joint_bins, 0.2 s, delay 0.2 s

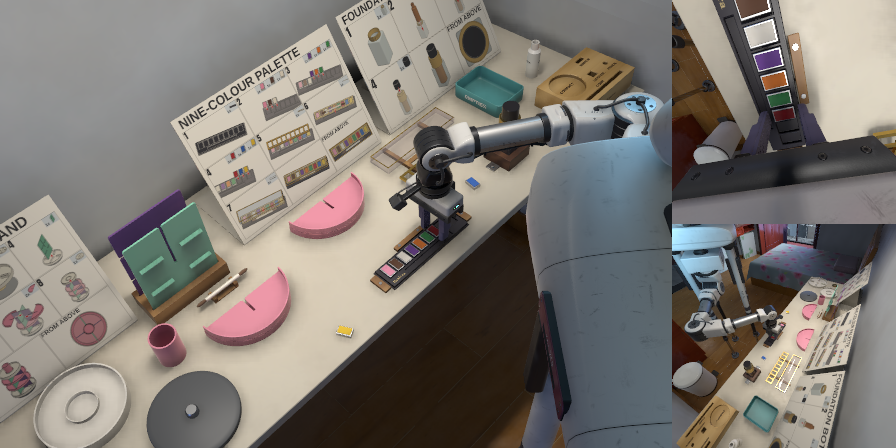R joints 14 88 -91 116 -92 90 -34, 561 305 802, 0 0 -100, 71 71 0, 39. Torso joints 563. Base. Camera -369 347 1909, 65 11 -75, 4 -99 -11

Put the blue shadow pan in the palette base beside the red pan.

137 132 133 124 133 131 120 90 128 128 128 128
